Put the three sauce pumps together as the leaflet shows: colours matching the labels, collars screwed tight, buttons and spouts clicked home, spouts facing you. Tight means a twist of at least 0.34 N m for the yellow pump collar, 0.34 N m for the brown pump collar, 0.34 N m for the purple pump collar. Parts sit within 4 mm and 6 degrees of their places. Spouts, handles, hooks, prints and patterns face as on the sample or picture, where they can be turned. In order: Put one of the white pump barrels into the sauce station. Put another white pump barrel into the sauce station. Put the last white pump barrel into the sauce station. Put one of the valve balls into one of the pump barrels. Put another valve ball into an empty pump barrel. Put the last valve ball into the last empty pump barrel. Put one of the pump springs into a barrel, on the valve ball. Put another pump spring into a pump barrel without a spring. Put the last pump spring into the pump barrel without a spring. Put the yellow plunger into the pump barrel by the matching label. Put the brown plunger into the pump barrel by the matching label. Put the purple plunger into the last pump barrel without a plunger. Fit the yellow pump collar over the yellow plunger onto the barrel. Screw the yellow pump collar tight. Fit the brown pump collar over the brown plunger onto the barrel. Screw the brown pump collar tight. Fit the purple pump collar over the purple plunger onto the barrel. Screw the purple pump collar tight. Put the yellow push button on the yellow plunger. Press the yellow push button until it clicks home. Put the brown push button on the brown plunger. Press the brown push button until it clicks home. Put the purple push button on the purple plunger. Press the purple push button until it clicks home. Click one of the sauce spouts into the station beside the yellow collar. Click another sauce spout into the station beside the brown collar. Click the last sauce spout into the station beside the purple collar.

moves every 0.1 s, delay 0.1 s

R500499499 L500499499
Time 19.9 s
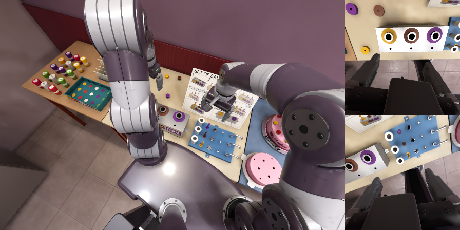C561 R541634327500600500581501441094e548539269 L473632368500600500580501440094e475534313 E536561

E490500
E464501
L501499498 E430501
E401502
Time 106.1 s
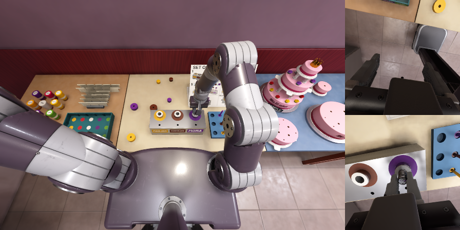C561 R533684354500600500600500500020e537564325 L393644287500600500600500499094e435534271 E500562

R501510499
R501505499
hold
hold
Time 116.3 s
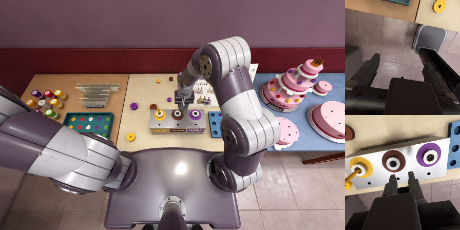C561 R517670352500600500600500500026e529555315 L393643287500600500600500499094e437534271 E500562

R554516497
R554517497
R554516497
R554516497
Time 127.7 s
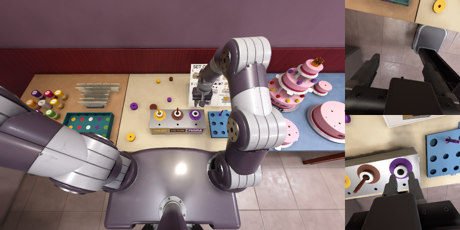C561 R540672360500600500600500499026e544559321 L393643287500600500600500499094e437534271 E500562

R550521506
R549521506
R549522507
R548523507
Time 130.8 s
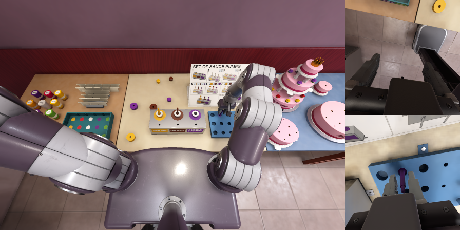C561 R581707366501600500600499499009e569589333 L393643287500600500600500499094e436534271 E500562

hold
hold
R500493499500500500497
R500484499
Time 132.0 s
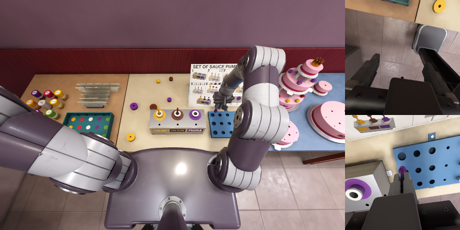C561 R563681362501600501600499499009e556565325 L393643287500600500600500499094e437534271 E500562

R457477488
R456478488
R455481489e474482490 Le500501500
R456486489
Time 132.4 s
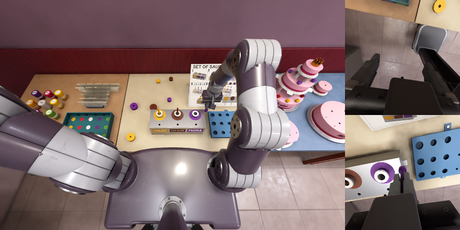C561 R544672357501600501600499499009e544557319 L393643287500600500600500499094e437534271 E500562

R464494490
R476504493
R487508496
hold
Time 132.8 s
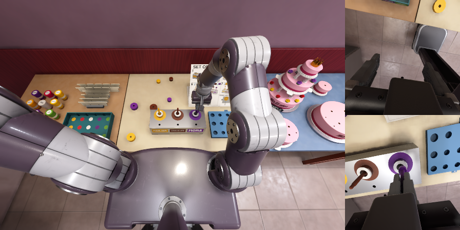C561 R533673355501600500600499499009e538556318 L394643287500600500600500499094e437534271 E500562

hold
hold
hold
R500502499
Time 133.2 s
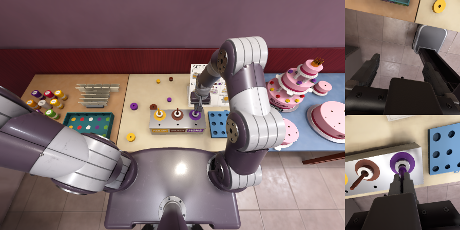C561 R533673354500600500600500499009e538556319 L393643287500600500600500499094e437534271 E500562

R500505499
R500507499
R500508500
R501510499
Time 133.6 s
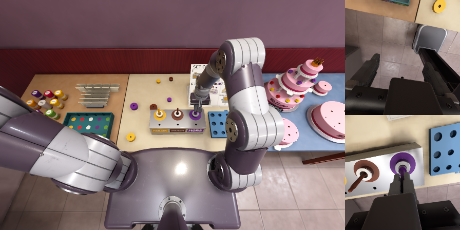C561 R533676355500600500600500499009e537558320 L393643287500600500600500499094e437534271 E500562

R501513499
R501516499
R501514499
R501509499
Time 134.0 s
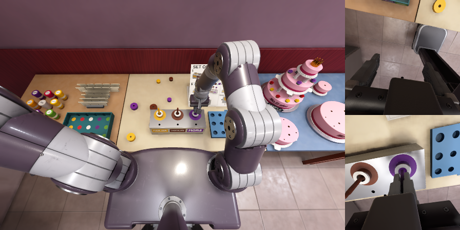C561 R533680355501600500600499499009e537561323 L393643287500600500600500499094e437534271 E500562

hold
R500503499
hold
R500502499500499500512
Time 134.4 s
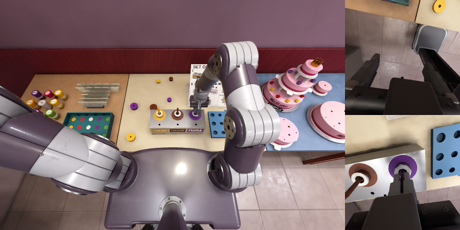C561 R533681355501600500600499499009e537562323 L393643287500600500600500499094e437534271 E500562

hold
R501499500 L502501501500500500480
R501488499 L507510506500499500500e493501505
R501476498 L514521513500498500500
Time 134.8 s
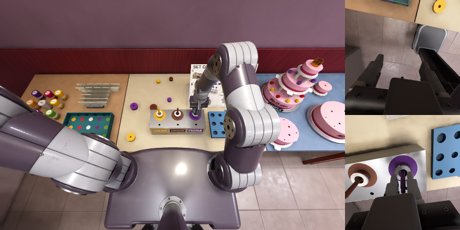C561 R533680354501600500600499500021e537561322 L394645288500600500600500500074e436535271 E500562

R505466495 L520531520500496500500
R511462489 L524538524500495500500
R520463479 L525540526500495500500
R529468470 L526540527501496500500
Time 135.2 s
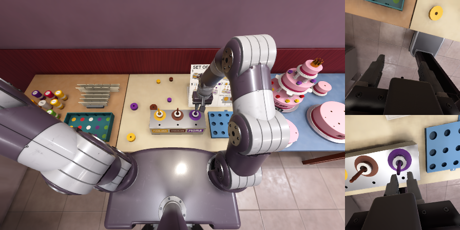C561 R537666350500600501600500500021e540550312 L403660298500600499600500506074e428541281 E500562

R535474464 L527540527501496500500
R537480462499501500500 L526540526501496500500
R538484461 L526540526501495500500
R538486460 L526540527501495500500
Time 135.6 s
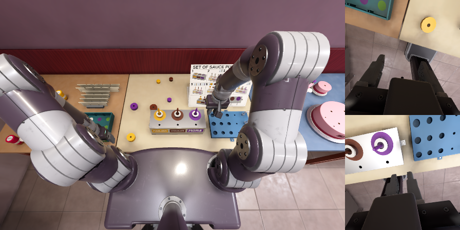C561 R551657335500600501600500500021e548541297 L414678310500600499599500512074e423552298 E500562

R539487460 L526541527501495501500
R539488460 L524541526501495501500
R539488460 L523541526501495501500
R539487460 L522539526501495500500
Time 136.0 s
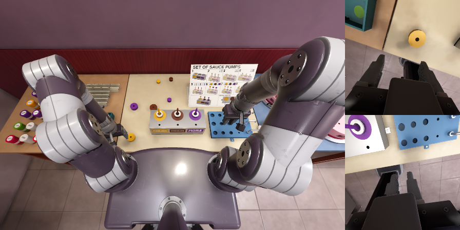C562 R568651319500600501600500499021e552536283 L424696320500600499598501519074e426569316 E500562

R539487459 L517532519
R538488459 L510523512501499500500
R538488459 L504513506
R538488460499500499500
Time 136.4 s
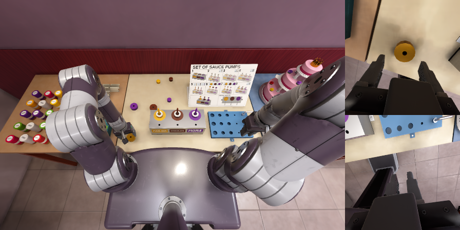C561 R583646303500600501600500499021e553533273 L429706327500600499598500522074e431580322 E500562

R539490460
R537492461
R530496468e505501497 Le492499522
R521501478
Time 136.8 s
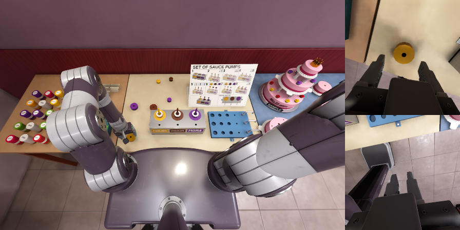C561 R598643288500600502600500499021e555534270 L429706327500600500598500522074e429580326 E500562

R511502489
L500500500
hold
hold
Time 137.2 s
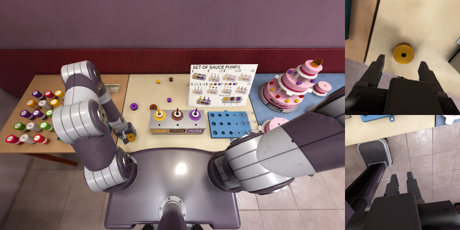C561 R601644285501600500600499500021e557534269 L430707327500600500598500522074e429580327 E500562

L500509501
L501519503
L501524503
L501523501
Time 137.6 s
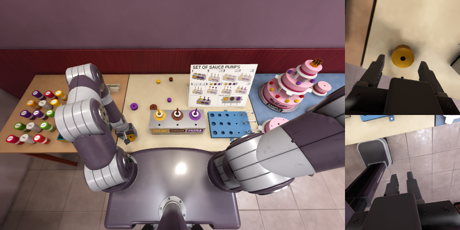C561 R601644285501600500600499499021e557534269 L430713328500600500598500522074e429587330 E500562

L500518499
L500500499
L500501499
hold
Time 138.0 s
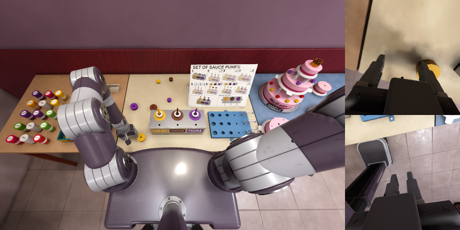C561 R601644285501600500600499499021e557534270 L430715328500600500598500522074e429588330 E500562

hold
hold
L501490499
L503482499500499500500
L505484500500493500500
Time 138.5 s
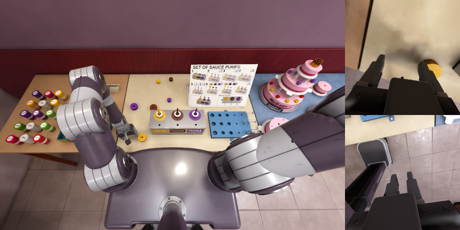C561 R601644285501600500600499499021e557534269 L431711328500600500597500523074e430585329 E500562

L507491500500486500500
L509495499500483500500
L510497499500482500500
L510498500500481500500
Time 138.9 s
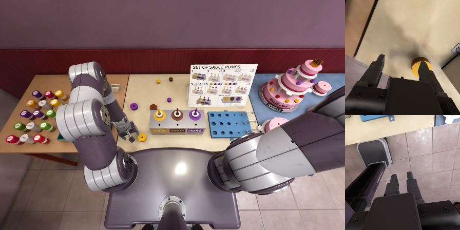C561 R601644285501600500600499499021e557534269 L434709328500600500590500544074e433582329 E500562

L510498500500482500500
L511497499500482500500
L511497499500482500500
L510497499500482500500
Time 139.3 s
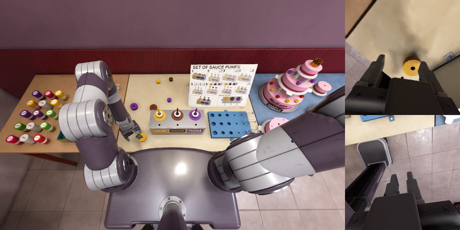C561 R601644285501600500600499499021e557534269 L439708328499600500575501567074e438581330 E500562

L510498499500482500500
L511498499500482500500
L511498500500482499500
L511497500500482499500
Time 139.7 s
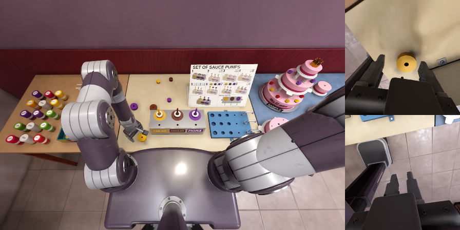C561 R601644285501600500600499499021e557534269 L443707327500600499554501584074e443581330 E500562

L510497499501482500500
L509498499501483500500
L508498499500485500500
L505498500500491500500
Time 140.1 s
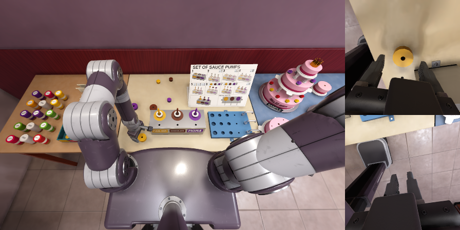C561 R601644285501600500600499499021e557534269 L447706327500600500532500595074e447580329 E500562

hold
hold
hold
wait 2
L499500499
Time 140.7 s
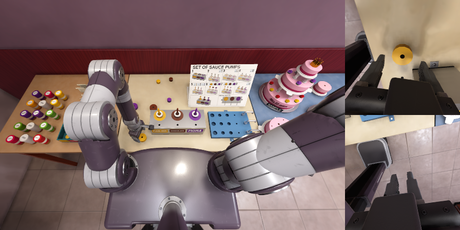C561 R601644285501600500600499499021e557534269 L448706327500600500530500596074e447580329 E500562

hold
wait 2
L500505500500495500500
L501510500500490500500
L501515500500488500500
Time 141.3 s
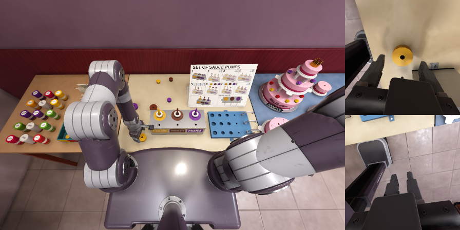C561 R601644285501600500600499499021e557534270 L448708327500600500523500597074e448582330 E500562

L501517499500489500500
L500518499
L500517499501498500500
L500515499
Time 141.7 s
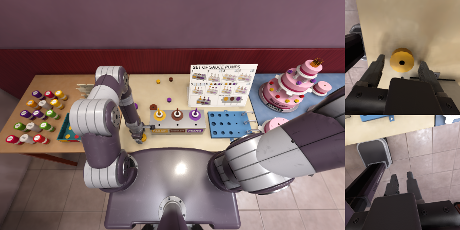C561 R601644285501600500600499499021e557534269 L448716327500600500513500599074e448590332 E500562

L500511499
L499505500500500500500
L499501500
hold
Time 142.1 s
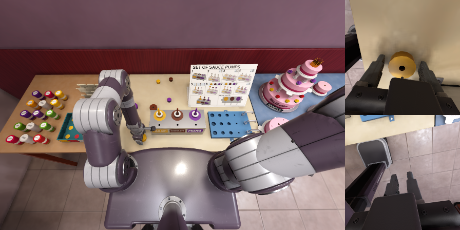C561 R601644285501600500600499499021e557534269 L448719327500600500513500599074e448593333 E500562

hold
L500499499500500500475
hold
hold
hold
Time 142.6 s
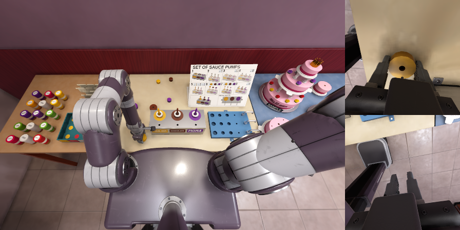C561 R601644285501600500600499499021e557534269 L448719327500600500513500599053e448593333 E500562

L500498500
L500487500
L500474500
L500461500
L501453501
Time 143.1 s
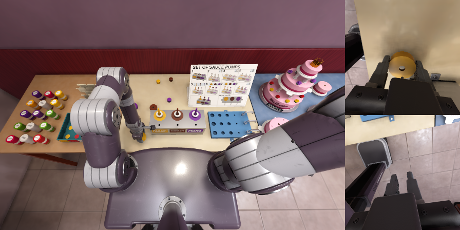C561 R601644285501600500600499499021e557534269 L449712327500600500513500599053e448583330 E500562

L504449503
Re500501500 L506449506e506451481
L510450510
L514453514
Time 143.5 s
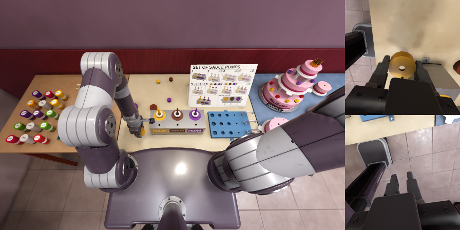C561 R601644285501600500600499499021e557535270 L450691330500600500513500599053e451562323 E500562

L519458519e513466477
L524463524499500500500e515476478
L529469529
L532475532500500499500
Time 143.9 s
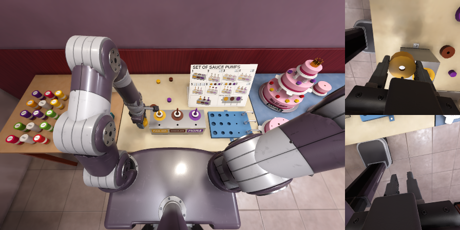C561 R601644285501600500600499499021e556535269 L459674338499600500513500599053e457551314 E500562

L534481534
L533485533
L526492527
L517498518
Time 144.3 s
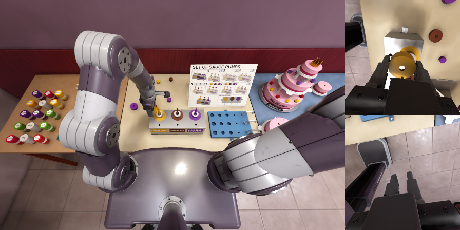C561 R601644285501600500600499499021e556535269 L473666352499600500513501599053e463552316 E500562

L508500508
hold
hold
L499500499
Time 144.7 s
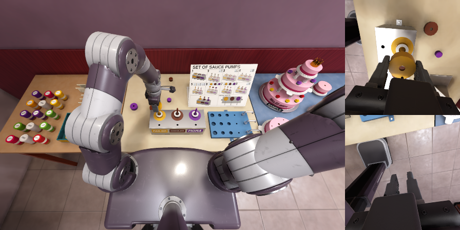C561 R601644285501600500600499499021e556535269 L477666355500600500513500599053e464553317 E500562

hold
L501504499
L502509498
L502511498
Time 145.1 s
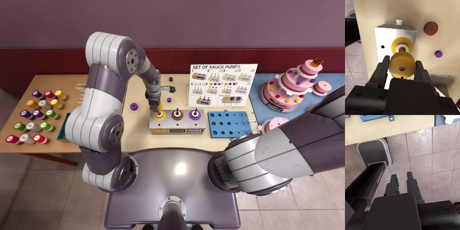C561 R601644285501600500600499499021e556535269 L477668355500600500513500599053e465554318 E500562

L501511499
L500510499
L499509499
L499505499
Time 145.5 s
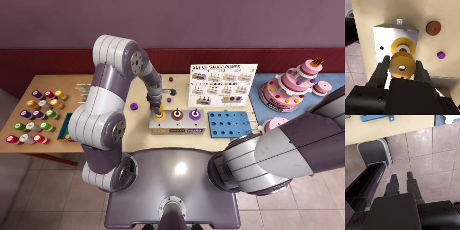C561 R601644285501600500600499499021e556535269 L478673354500600500513500599053e466557320 E500562

hold
hold
hold
L499503500
L498507500
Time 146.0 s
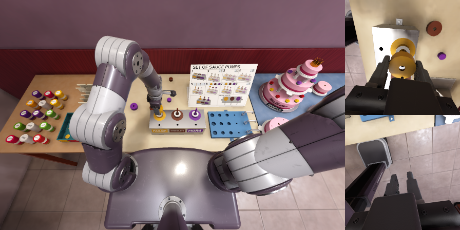C561 R601644285501600500600499499021e556535269 L478674354500600500513500599053e466558321 E500562

L498511500
L499511499
L500506499
hold
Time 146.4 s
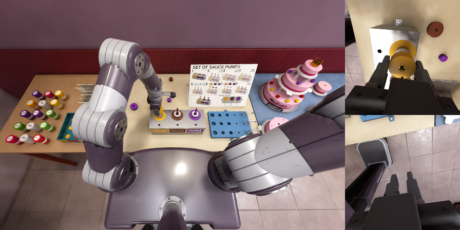C561 R601644285501600500600499499021e556535269 L477678354500600499513501599053e467560323 E500562

L499499499
hold
hold
hold
L500507499
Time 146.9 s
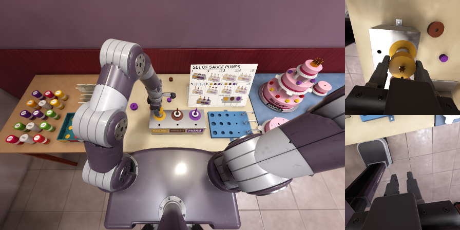C561 R601644285501600500600499499021e556535269 L477678355500600500513500599053e467560323 E500562

L501515499
L500519499
L499518499
L499514500
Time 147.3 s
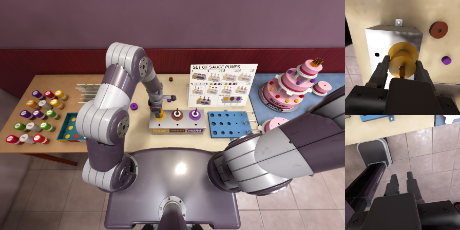C561 R601644285501600500600499499021e556535269 L478685354500600499513501599053e468566326 E500562

L499510499
L499505499
L499501499500502500500
L499499499500512499500
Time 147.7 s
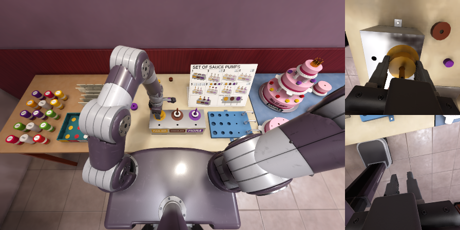C561 R601644285501600500600499499021e556535269 L478688355500600500514500599054e468568327 E500562

L499499499500524499500
L499499499500537499500
L499500499500547500500
L499500498500552499500
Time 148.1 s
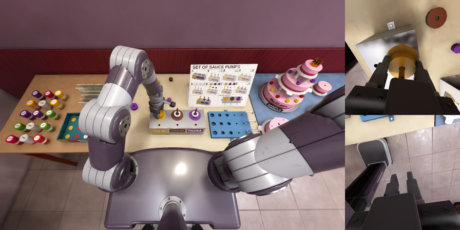C561 R600644285501600500600499499021e556535269 L478688355500600500559500581053e468568327 E500562

L499500498500553499500
L499500498500553499500
L499500498500553499500
L498500498500553499500
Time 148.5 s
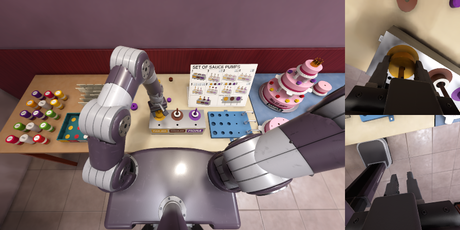C561 R600644284501600500600499499021e556535269 L478688355499600500599501517053e468568327 E500562

L498500497500553499500
L498500497500552499500
L497500497500553499500
L497500498499553499500
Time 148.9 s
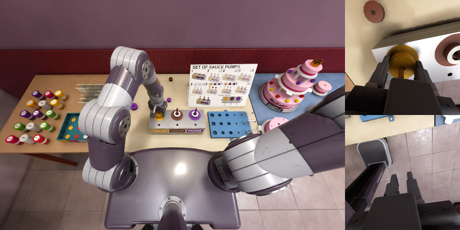C561 R600644284501600500600499499021e556535269 L478689355499600501582501443053e468568327 E500562

L497500498499553499500
L497500498499553499500
L496500498499553499500
L496500498499553500500
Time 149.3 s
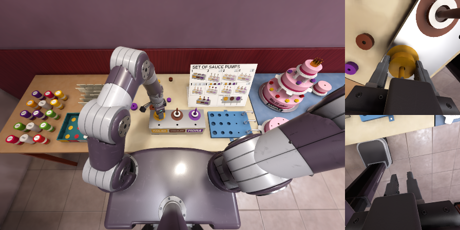C561 R600644285501600500600499499021e555535269 L478689355500600501520501402053e468568327 E500562

L496500499499553500500
L496500499499553500500
L496500499500553500500
L496500500500553501500
